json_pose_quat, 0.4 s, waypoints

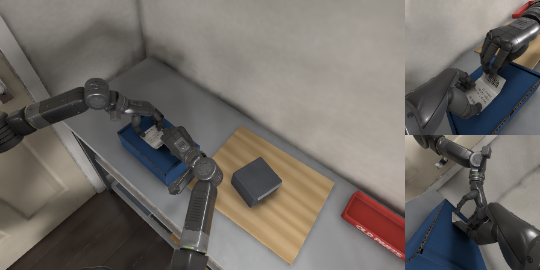R 637 77 115, 25 63 -74, 0 76 65, 0, tips 16 40 124, 21 51 126, 4 51 126, -12 47 121, -27 49 110. L 633 152 107, -2 -25 -97, -94 35 -7, 42, tips 15 -19 124, 21 -75 125, 4 -75 125, -12 -76 122, -28 -77 110. Base. Camera 311 -314 856, 46 35 -81, 65 -76 4
{"right": {"position": [0.637, 0.077, 0.115], "rotation": [0.119, 0.046, 0.931, 0.343], "gripper": 0.000, "thumb": [0.016, 0.040, 0.124], "index": [0.021, 0.051, 0.126], "middle": [0.004, 0.051, 0.126], "ring": [-0.012, 0.047, 0.121], "little": [-0.027, 0.049, 0.110]}, "left": {"position": [0.633, 0.152, 0.107], "rotation": [0.079, 0.563, -0.817, 0.098], "gripper": 0.042, "thumb": [0.015, -0.019, 0.124], "index": [0.021, -0.075, 0.125], "middle": [0.004, -0.075, 0.125], "ring": [-0.012, -0.076, 0.122], "little": [-0.028, -0.077, 0.110]}, "base": [0.000, 0.000, 0.000]}

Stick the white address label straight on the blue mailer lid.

{"right": {"position": [0.637, 0.078, 0.112], "thumb": [0.016, 0.051, 0.120], "index": [0.020, 0.043, 0.123], "middle": [0.005, 0.048, 0.124], "ring": [-0.012, 0.046, 0.121]}, "left": {"position": [0.633, 0.135, 0.097], "rotation": [0.080, 0.563, -0.817, 0.098], "thumb": [0.015, -0.018, 0.125]}}
